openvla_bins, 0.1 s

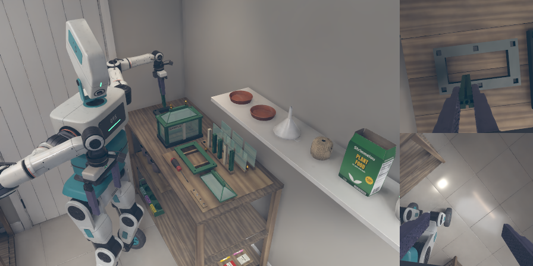R -331 231 1118, 0 83 56, -32 53 -78, 128. L -255 -279 2136, 6 82 57, 50 47 -72, 20. Base. Camera 1159, 0 -83 -56

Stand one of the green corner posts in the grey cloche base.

128 128 128 128 128 128 255 114 130 141 127 127 131 2 128 128 128
